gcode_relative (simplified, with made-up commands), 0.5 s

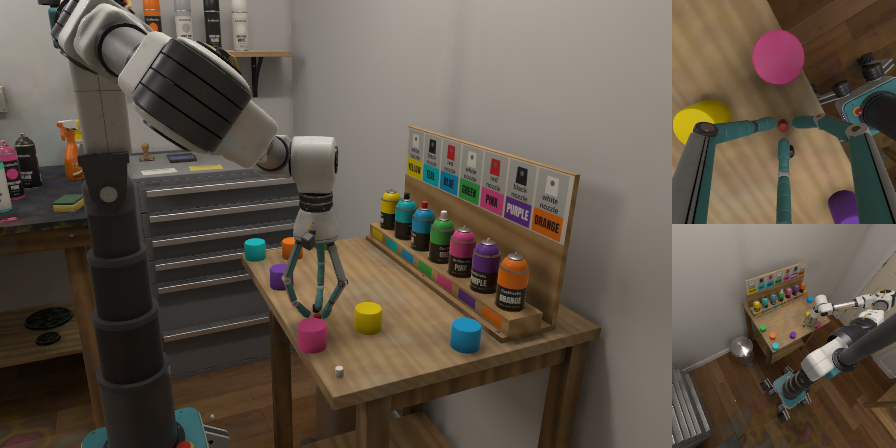R 342 -329 877, 0 0 -100, -50 87 0, 24, tips 0 -18 200, 16 9 200, -16 9 199. Base. Camera 29 -1172 1364, 36 87 -33, 92 -38 1

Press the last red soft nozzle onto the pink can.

G91 G1 X-0.6 Y-0.5 Z-0.5 A0.0 B0.2 C0.0 S17.6
M100 (thumb) 0.0 4.0 0.0
M100 (index) -3.9 -2.5 0.0
M100 (middle) 3.0 -2.1 0.0
